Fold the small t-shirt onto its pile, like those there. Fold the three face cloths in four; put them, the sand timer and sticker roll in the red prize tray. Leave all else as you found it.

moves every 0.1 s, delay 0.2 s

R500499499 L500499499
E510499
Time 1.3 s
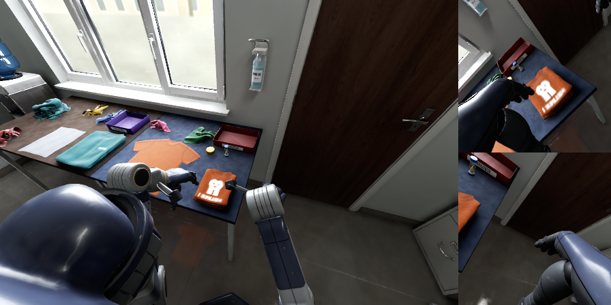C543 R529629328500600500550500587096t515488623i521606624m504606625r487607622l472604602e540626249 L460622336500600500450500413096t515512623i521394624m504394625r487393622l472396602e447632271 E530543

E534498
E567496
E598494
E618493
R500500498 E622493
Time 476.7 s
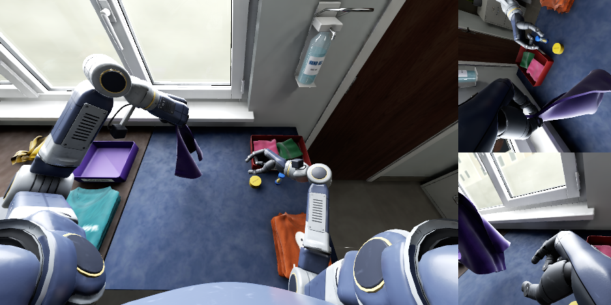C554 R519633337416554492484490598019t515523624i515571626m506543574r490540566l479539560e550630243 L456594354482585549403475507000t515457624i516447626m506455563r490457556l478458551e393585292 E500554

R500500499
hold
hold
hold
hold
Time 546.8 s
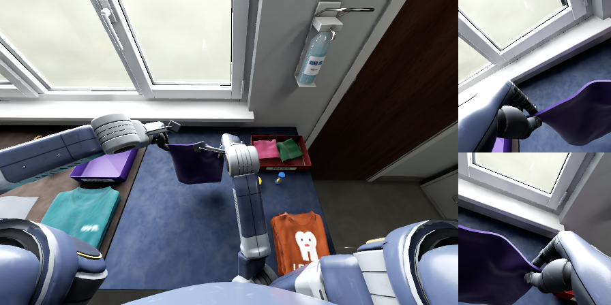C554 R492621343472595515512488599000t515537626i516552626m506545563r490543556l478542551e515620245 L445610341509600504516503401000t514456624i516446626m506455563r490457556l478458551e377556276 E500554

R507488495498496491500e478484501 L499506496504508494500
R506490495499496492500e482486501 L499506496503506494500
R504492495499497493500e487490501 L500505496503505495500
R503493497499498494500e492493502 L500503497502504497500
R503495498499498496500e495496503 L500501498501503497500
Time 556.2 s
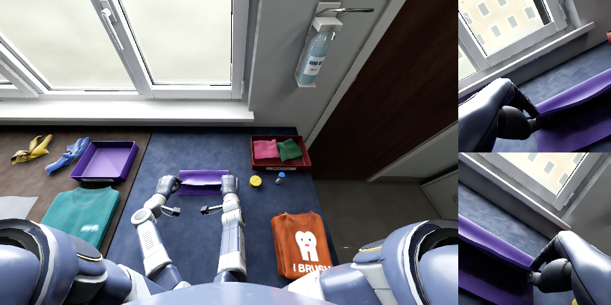C554 R494677339489585551500448586000t515538626i516553626m506545563r490543556l478542551e496601230 L441677338524583551501552415000t513459625i517447626m506455563r490457556l478458551e472624234 E500554

R501501489502500500500e494493501 L501501489501500500500
R501501494e497496501 L501500494
Re499499501 L500500497
hold
hold
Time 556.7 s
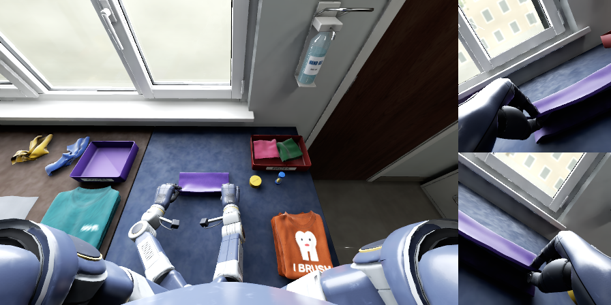C554 R494678332490583555500445583000t515538625i516553626m506545563r490543556l478542551e492596230 L441678331524581554501555417000t513459625i517447626m506455563r490457556l478458551e476622233 E500554

L501499500
hold
R501499500 L501499501
R501498503 L501499503
R501498505499499500500t502519492i504481492 L501499503500501499500t504483493i503518492m500500501l500500501
Rt501507496i501494497m500499504r500500503l501499503 Lt503495497i501506497m500501504r500501504l501502502
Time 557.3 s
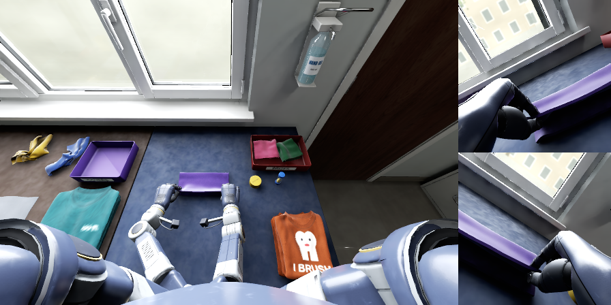C554 R494678332490583555500445583000t515538625i516553626m506545563r490543556l478542551e492596230 L441678331524581553500555416000t513459625i517447626m506455563r490457556l478458551e476623234 E500554

R501499500500500500500t500492499i499510500m500500507r500496505l501497505 L501500500500500500500t502510500i499490500m500502508r500502508l500501504
Rt500487499i499516499m500499510r500497509l501498507 Lt502516500i498484499m500500507r500502506l500502505
R500500499t500485500i499518500 Lt502518500i498483499m500500504l500501504
Rt500491500i499511500m500499504l500500504 Lt501511500i499489500m500500502r500500502l500500502
Ri499504500m500500502r500500502 Lt500504500i499497500m500500502r500500502l501500502
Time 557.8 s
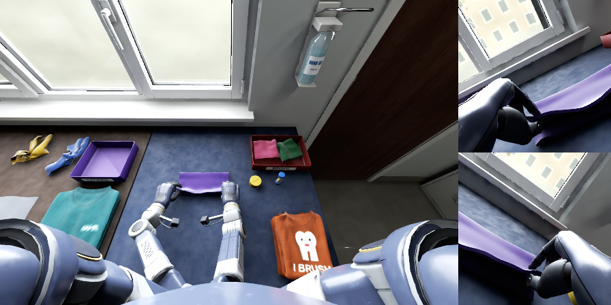C554 R494678334490583554499445584004t515533624i516559625m506544570r490540561l479539556e493597230 L441678333525581553500555416002t514466624i516440626m506457570r490459562l478460555e475623234 E500554

Ri500499500r500500501 Li500501500m500500502r500500502
Ri500499500 Lt500499500m500500502r500500502
Lm500500502l500500502
hold
hold
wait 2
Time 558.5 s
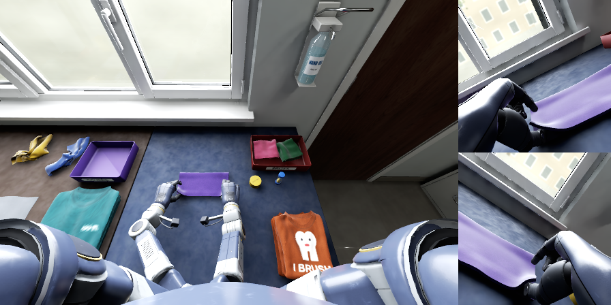C554 R494678334490583554499445584018t515524624i515570625m507544574r490540566l479539559e493597230 L441678333525581553500555416017t515476624i515430625m506457574r490459566l478460559e475623234 E500554

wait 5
R504499499 L498498497
R508499499 L495497494
R511499499 L492496491
R514498500e502503500 L490494490
R519497501e500501503 L486491492498500501500
R521496501e503504500 L482488494496500501500
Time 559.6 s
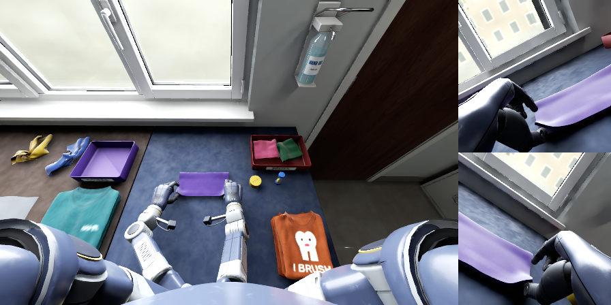C554 R497678334490583554499445584018t515524624i515570625m507544574r490540566l479539559e494599229 L438677330525581553500555416017t515476624i515430625m506457574r490459566l478460559e475623234 E500554

R520492504e503504500 L481485496495499501500
R516488507e500501503 L482484498495499501500
R512484510e500500501 L482482499495500501500
R508482511 L483481499494500501500
R506481510 L484481499494499501500
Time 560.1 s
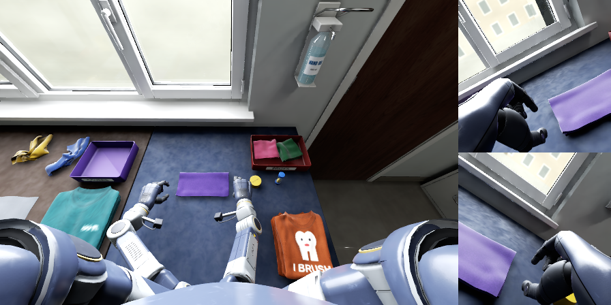C554 R507673337490583554499445584018t515524624i515570625m507544574r490540566l479539559e495600230 L429670328523585547500548412017t515476624i515430625m506457574r490459566l478460559e473624235 E500554

R505480510 L485480499495499501500
R504480510 L486479499495500501500
R503480509 L488480499495500501500
R502482508 L489482500496500501500
R501485507e497497503 L491484500497500501500
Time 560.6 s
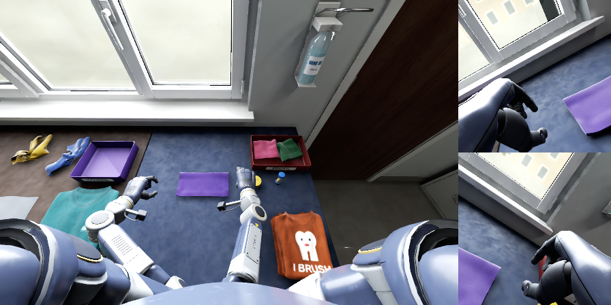C554 R510663343490583554499445584018t515524624i515570625m507544574r490540566l479539559e496601228 L420659327521590538500539408017t515476624i515430625m506457574r490459566l478460559e467626238 E500554

R501489505e498498502 L494488499498500501500
R501492502e497497502 L497491499
R501495500e497498502 L499495499499499500500
Re499499501
hold
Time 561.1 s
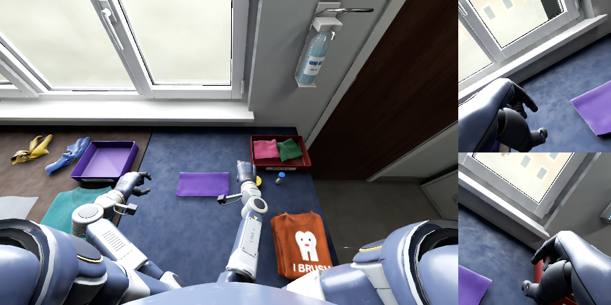C554 R510657346490583554500445584018t515524624i515570625m507544574r490540566l479539559e494599230 L416653327520592534500535406017t515476624i515430625m506457574r490459566l478460559e463628240 E500554

hold
L497495498
L493490497
L489485496501500501500
L485481495
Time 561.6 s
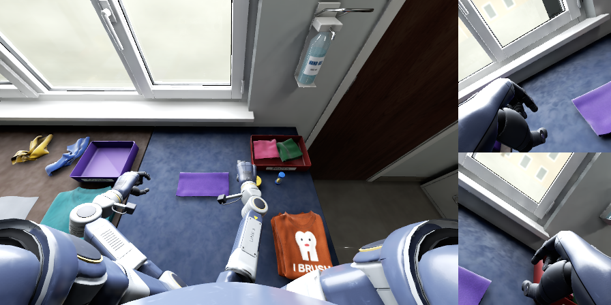C554 R510657346490583554499445584018t515524624i515570625m507544574r490540566l479539559e494598230 L415652327520592533501534406017t515476624i515430625m506457574r490459566l478460559e462628240 E500554

L481476493500500501500
L478472492500500501500
L476469492500500502500
L476469492
L477470493500500501500
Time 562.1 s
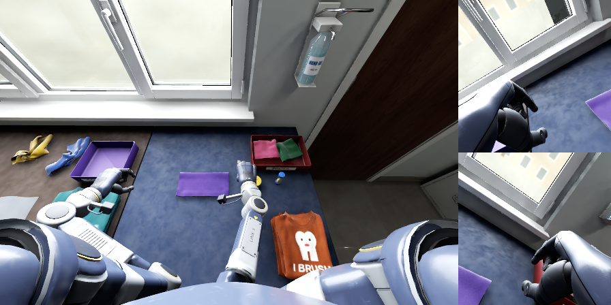C554 R510657346490583554499445584018t515524624i515570625m507544574r490540566l479539559e494599230 L404639324518592534500535406017t515476624i515430625m506457574r490459566l478460559e455630245 E500554

L477471493
L480474493500500501500
L484479494500499501500
L489484495
L492488496500500501500
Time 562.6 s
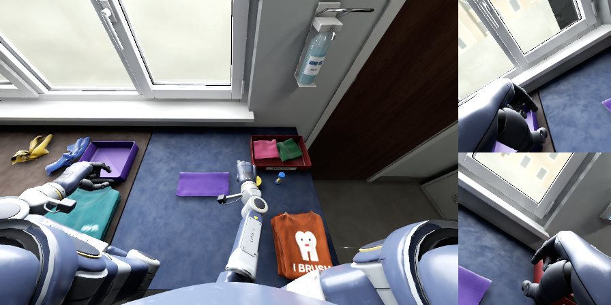C554 R510657346490583554499445584018t515524624i515570625m507544574r490540566l479539559e494599230 L392624320516593534500535406017t515476624i515430625m506457574r490459566l478460559e439630253 E500554

L496493498
hold
hold
hold
R502500499
R505501499501499498500
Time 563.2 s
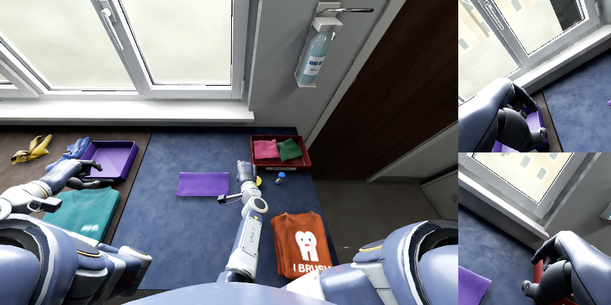C554 R510657346490583554499445584018t515524624i515570625m507544574r490540566l479539559e494599230 L389620319515593534500534406017t515476624i515430625m506457574r490459566l478460559e433629255 E500554

R510503499502498495500e505507500
R515504498502496493500e506509501
R520504498503495490500e509511501
R524505498504494487500e513514500
R528504498504492485500e516517500
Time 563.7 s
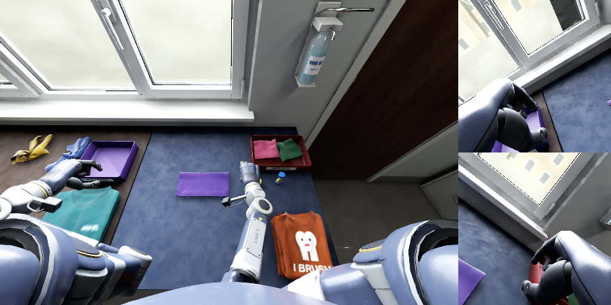C554 R515658345494583556491444582018t515524624i515570625m507544574r490540566l479539559e496601230 L389620319515593534500534406017t515476624i515430625m506457574r490459566l478460559e433629255 E500554

R531502499505491483500e519519500
R530499502507490482500e523521500
R525495505509488481500
R514489510511487483500e532523498
R496483516513487488500e538523496
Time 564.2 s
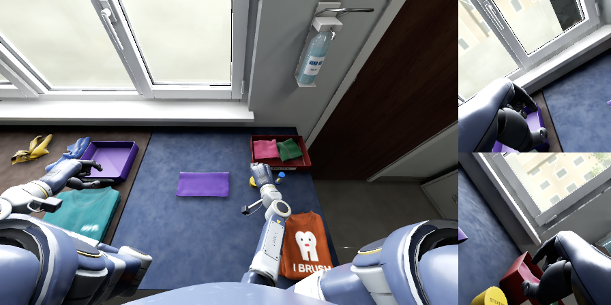C554 R531659346509575565460443572018t515524624i515570625m507544574r490540566l479539559e505611230 L389620319515593534500534406017t515476624i515430625m506457574r490459566l478460559e433629255 E500554

R474480520513488497500e542522495
R458481518510490505500e543519497
R448485512505492510500e542516500
R442491505501492513500e541513505
R438499497496491514500e540512511
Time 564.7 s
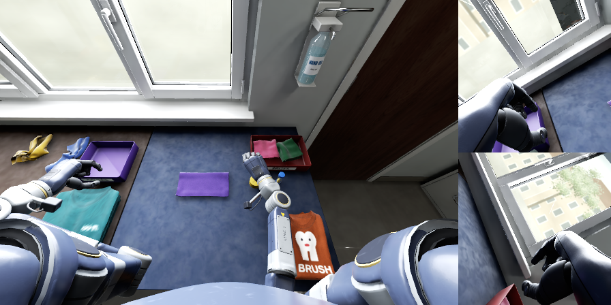C554 R519649356500559581442434548018t515524624i515570625m507544574r490540566l479539559e526623228 L388620319515593534500534406017t515476624i515430625m506457574r490459566l478460559e433629255 E500554

R438506490492490512500e538511517
R444511487490491509500e534509523
R460512491488496504500e529506527
R481510500488501499500
R498505508488505496500
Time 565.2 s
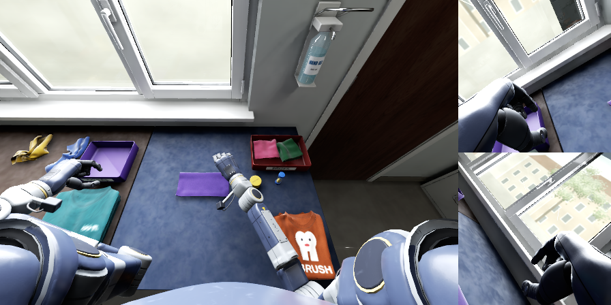C554 R486652353475567570448429549018t515524624i515570625m507544574r490540566l479539559e548629236 L388620319515593534500534406017t515476624i515430625m506457574r490459566l478460559e433629255 E500554

R507502512487506493500
R508500509487504492500
R504498504486501492500e507499529
R497497496485497491500e504498529
R488494488486492490500e502496530
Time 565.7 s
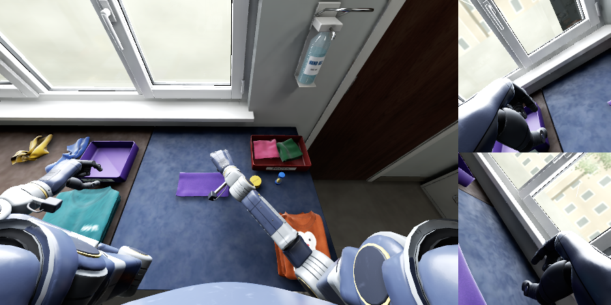C554 R486655357489583554446449567018t515524624i515570625m507544574r490540566l479539559e558630252 L388620319515593534500534406017t515476624i515430625m506457574r490459566l478460559e433629255 E500554

R483493482488486488500e500494530
R476491477491479487500e497494531
R472489476495475487500e494493529
R472488478500475488500e491493525
R473488481503476489500e490493521
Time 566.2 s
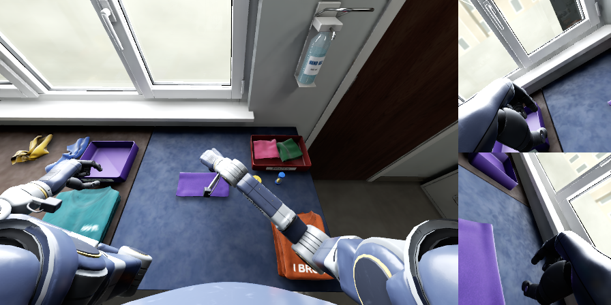C554 R477652348498594533421478558018t515524624i515570625m507544574r490540566l479539559e558628268 L388620319515593534500534406017t515476624i515430625m506457574r490459566l478460559e433629255 E500554

R475489483504477491500e489494518
R478489484505479493500e490495515
R482490485504482494500e491496512
R485491487504485496500e491496509
R487493490503488497500e493496507
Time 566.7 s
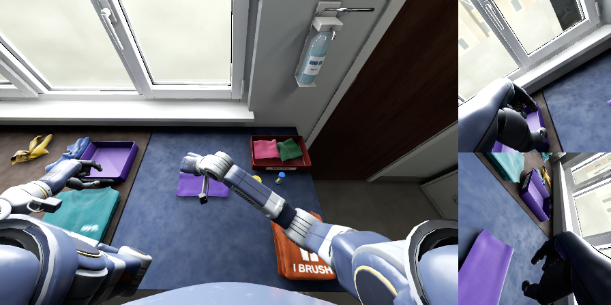C554 R463646338500592540402493518018t515524624i515570625m507544574r490540566l479539559e553624279 L389620319515593534500534406017t515476624i515430625m506457574r490459566l478460559e433629255 E500554

R491495491502491498500e494497506
R494496494502494499500e496498504
R498497497
hold
R501499499
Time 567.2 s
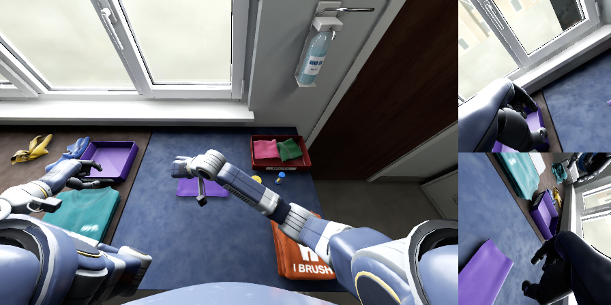C554 R457643334497590544400497500018t515524624i515570625m507544574r490540566l479539559e549623282 L389620319515593534500534406017t515476624i515430625m506457574r490459566l478460559e433629255 E500554

hold
hold
B502497500
B509488500
B516478500
B519474501
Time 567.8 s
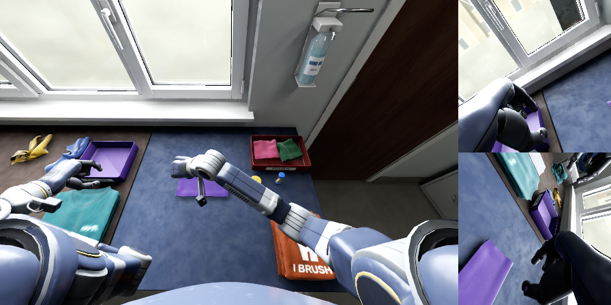C554 R457643334497590544400497500018t515524624i515570625m507544574r490540566l479539559e549623282 L389620319515593534500535406017t515476624i515430625m506457574r490459566l478460559e434629255 E500554

B515480500
hold
hold
hold
hold
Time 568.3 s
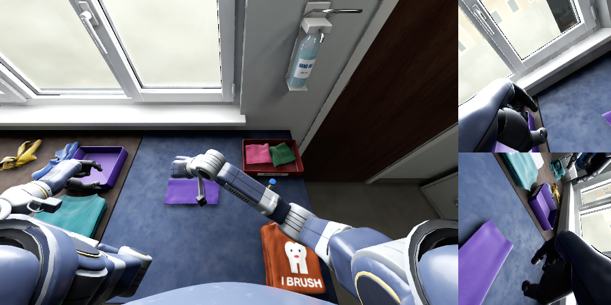C555 R455643333496590543400496500018t515524624i515570625m507544574r490540566l479539559e546623280 L388620318514593534500534406017t515476624i515430625m506457574r490459566l478460559e430629253 E500554

hold
hold
hold
hold
hold
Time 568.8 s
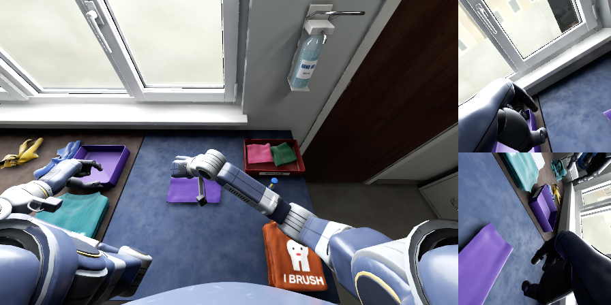C554 R457643334497590544400497500018t515524624i515570625m507544574r490540566l479539559e549623282 L389620319515593534500534406017t515476624i515430625m506457574r490459566l478460559e433629255 E500554

hold
R501501499 L501500499
R502506500e500506500 L502505500e500506500
R502514500e500515501 L502514500e500515500
R501521499e500521500 L501521499e501521500
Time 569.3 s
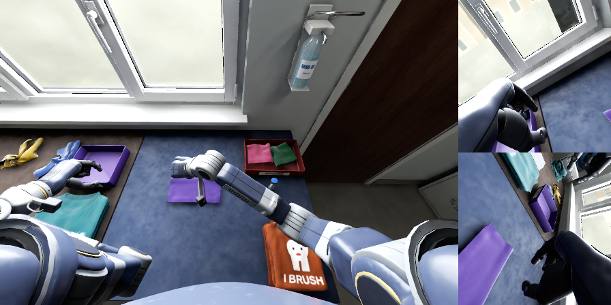C554 R457643334497590544400497500018t515524624i515570625m507544574r490540566l479539559e549623282 L389621319515593534500535406017t515476624i515430625m506457574r490459566l478460559e434629255 E500554

R500524499e500522499 L501524499e502522499
R500524499e500521499 L501524499e502521499
R501521499e500520500 L501521499e501521500
R502516499e500519502 L501516499e498520501
R502508499e499514503 L501508499e495515502
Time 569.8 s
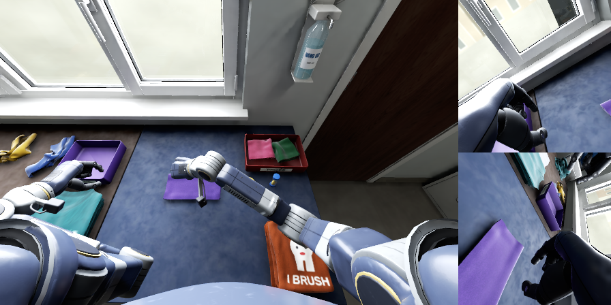C554 R456645334497590544400497500018t515524624i515570625m507544574r490540566l479539559e549622282 L389622319515593534500534406017t515476624i515430625m506457574r490459566l478460559e434628255 E500554

hold
R500499499
hold
hold
R501502499t500498500i500502500
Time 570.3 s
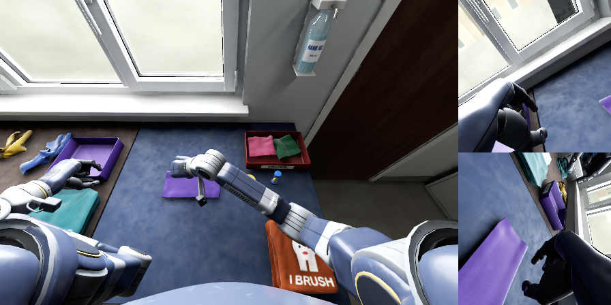C554 R457643334497590544400497500018t515524624i515570625m507544574r490540566l479539559e549623282 L389620319515593534500535406017t515476624i515430625m506457574r490459566l478460559e433629255 E500554

R501505499t500490500i500510500
R500508500t500483500i500517500
R500510500
R500513499
R500516499
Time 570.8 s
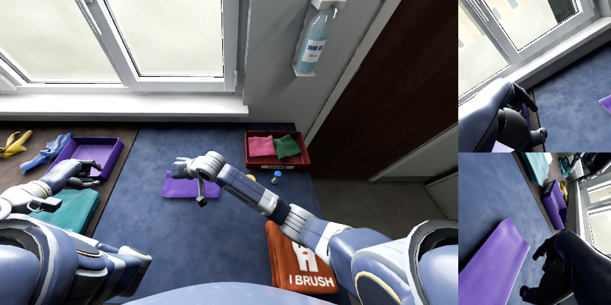C554 R456646334497590544400497500035t515512624i515582626m506544574r490540566l479539559e549623282 L389620319515593534500534406017t515476624i515430625m506457574r490459566l478460559e433629255 E500554

R500517499
R499516499
R499516499
R500516499
R500514499
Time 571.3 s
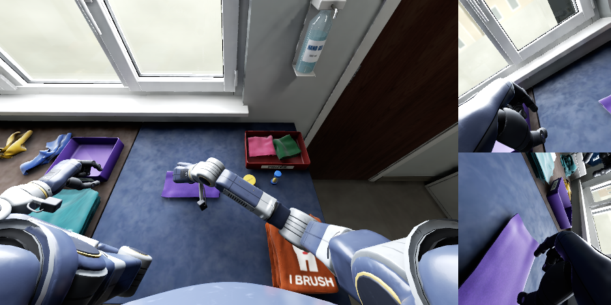C554 R456654334497590544400497500044t515507624i515587625m506544574r490540566l479539559e549624279 L389620319515593534500534406017t515476624i515430625m506457574r490459566l478460559e433629255 E500554

R500512499
R500509499
R500505499
R500502499
hold
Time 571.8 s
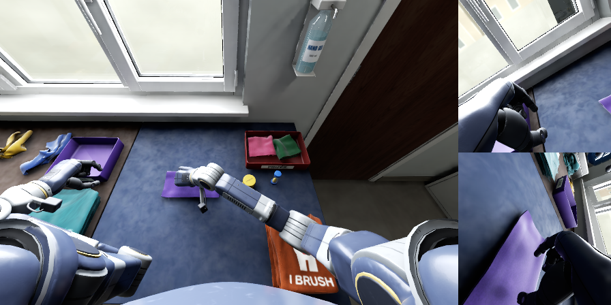C554 R455661334497590544400497500044t515507624i515587625m506544574r490540566l479539559e550625277 L389620319515593534500534406017t515476624i515430625m506457574r490459566l478460559e433629255 E500554

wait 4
R502499500
hold
hold
hold
R501500499
R500502499
R500505499
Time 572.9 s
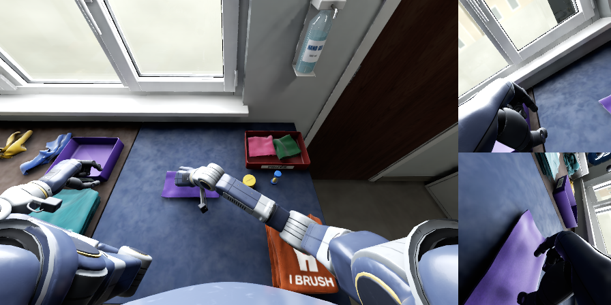C554 R455662335497590544400497500044t515507624i515587625m506544574r490540566l479539559e550625277 L389620319515593534500534406017t515476624i515430625m506457574r490459566l478460559e433629255 E500554

R500507499
R501506499
R501503499
R501501499
hold
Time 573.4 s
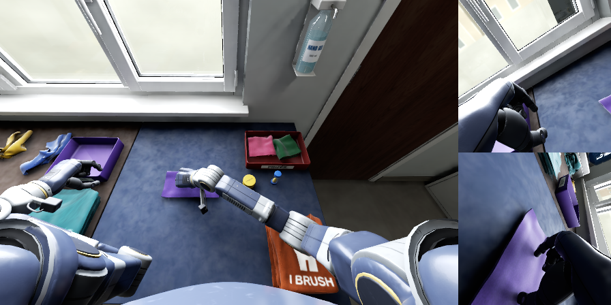C554 R455664334497590544400497500044t515507624i515587625m506544574r490540566l479539559e550625277 L389620319515593534500534406017t515476624i515430625m506457574r490459566l478460559e433629255 E500554

hold
R501500499499500500500t500506500i500495500
R500501499
Ri500495500
R501500499t501505500i500495500
Ri500495500
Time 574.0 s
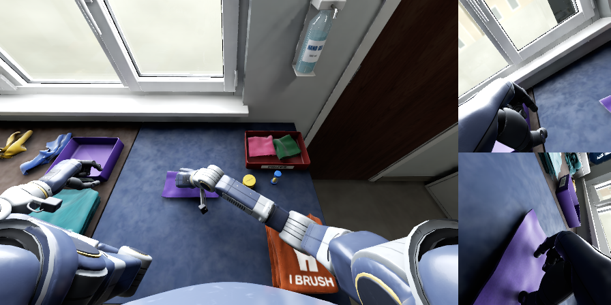C554 R455665334497590543400497500039t514509624i515584625m506544574r490540566l479539559e549625277 L389620319515593534500534406017t515476624i515430625m506457574r490459566l478460559e433629255 E500554

Ri500495500
Rt501504500i500495500
Ri500495500
Rt501504500i500495500
Rt501504500i500495500
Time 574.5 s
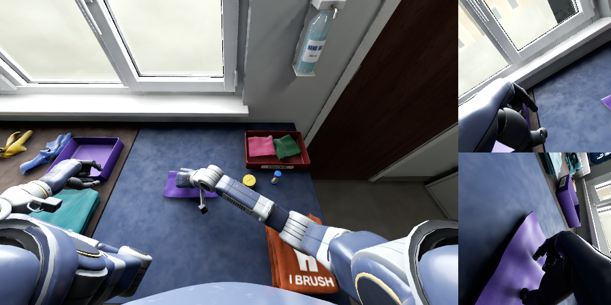C554 R455665334497590543400497500033t513513624i515578625m506544574r490540566l479539559e549625277 L388620319515593534500534406017t515476624i515430625m506457574r490459566l478460559e433629255 E500554

Rt501504500i500495500
Rt501505500i500494500
Ri500494500
Rt501505500i500494500
Ri500494500
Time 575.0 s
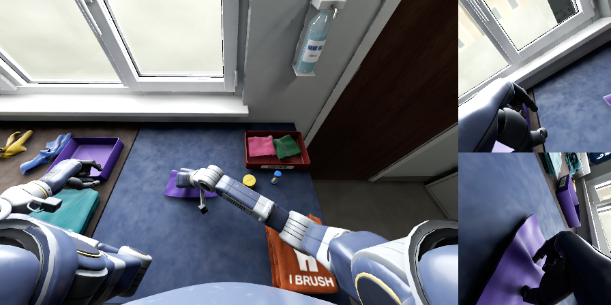C554 R455665334497590543400497500026t513517624i515572626m507544574r490540566l479539559e550625277 L388620319515593534500534406017t515476624i515430625m506457574r490459566l478460559e433629255 E500554

Rt502504500i501493500
Rt501504500i501493499
Rt501505500i501493499
Rt501505500i501493500
Rt501505500i500495500
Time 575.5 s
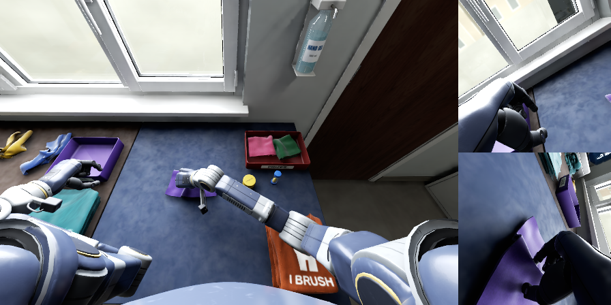C554 R455665334497590543400497500017t514521624i515564626m507544574r490540566l479539559e550625277 L388620319515593534500534406017t515476624i515430625m506457574r490459566l478460559e433629255 E500554

Rt501505500i500495500
Rt501506500i501493500
Rt501506500
Rt501507500i501492499
Rt501507500i502491498
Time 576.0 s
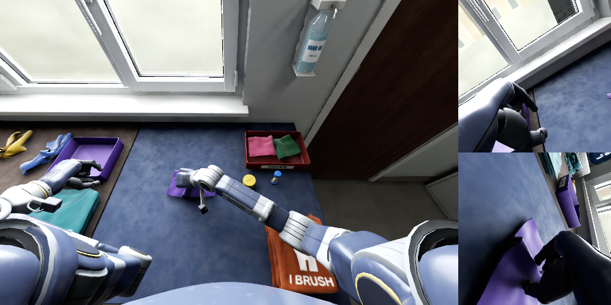C554 R455665334497590543400497500010t514526625i516558626m507544574r490540566l479539559e550625277 L388620319515593534500534406017t515476624i515430625m506457574r490459566l478460559e433629255 E500554

Rt501508499i501495499
Rt502511497i502489496m500500499
Rt503523493i504478491m500500497r500501498l500500498
Rt504533487i506467483r500500497
Rt504534486i507466482m500500497l501500497
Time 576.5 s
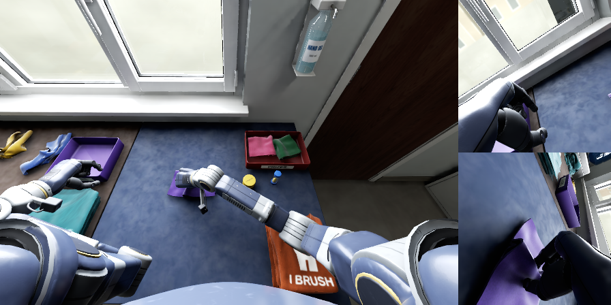C554 R455664334497590543400497500005t514529625i517554626m506544574r490540566l479539559e549625277 L388620319515593534500534406017t515476624i515430625m506457574r490459566l478460559e433629255 E500554

Rm500500497r500500497
Rm500500497r500500497l501501498
Rm500500497l500500498
Ri507467482m500500497r500500497l500500498
R501500499m500500497l500500498
R501497499t504533486m500500497r500501497l500501498
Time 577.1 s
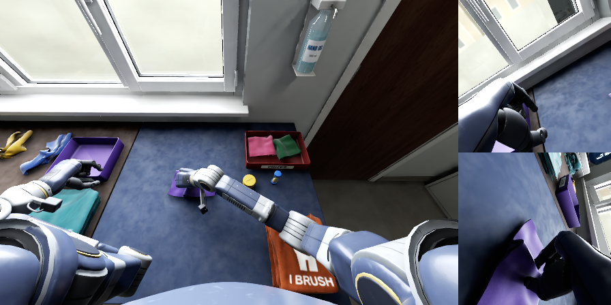C554 R455665334497590543400497500001t514531625i517551626m507544568r490540561l479540555e549625277 L388620319515593534500534406017t515476624i515430625m506457574r490459566l478460559e433629255 E500554

R501492500i507467481m500500497l500501498
R501485500l500501498
R501480499m500501498r499501498
R500475499
R500472500r500501499l500501499
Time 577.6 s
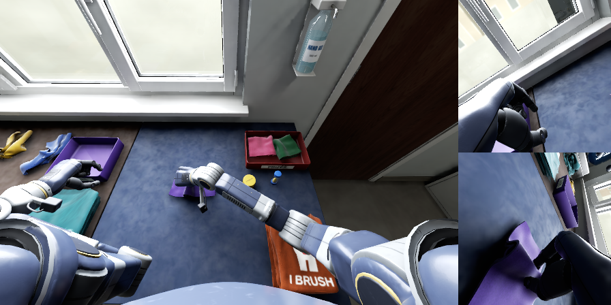C554 R455660334497590543400497500001t514531625i517551625m507544564r490541558l478541552e549625278 L389620319515593534500534406017t515476624i515430625m506457574r490459566l478460559e433629255 E500554

R501470500501499500500r500502499
R502470502
R504471506
R506473511
R508476515501500500500
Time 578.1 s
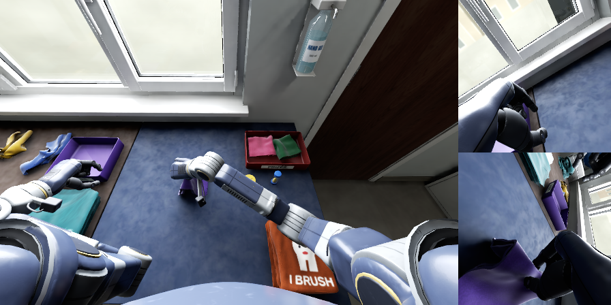C554 R455645335497590544400497499002t515531625i517551625m507545563r490543556l478542551e548623282 L389620319515593534500534406017t515476624i515430625m506457574r490459566l478460559e433629255 E500554

R510479517
R512482520
R513484521501500500500
R514487522
R516490523501501501500
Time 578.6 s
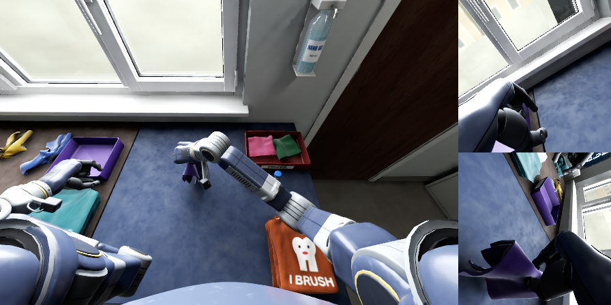C554 R460633345497589545400497499002t514531625i517551625m507545563r490543556l478542551e548619289 L389620319515593534500534406017t515476624i515430625m506457574r490459566l478460559e433629255 E500554

R517492523
R518493522501500501500t504534486
R518493521
R519494522501500501500
R520496522
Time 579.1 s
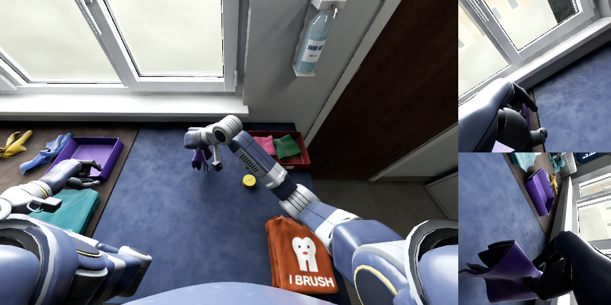C554 R469629358496589546400496500001t514531625i517551626m507545563r490543556l478542551e551616294 L389620319515593534500534406017t515476624i515430625m506457574r490459566l478460559e433629255 E500554

R520497521501500500500
R518497517501500500500
R515498514501500501500
R512499511
R508499507
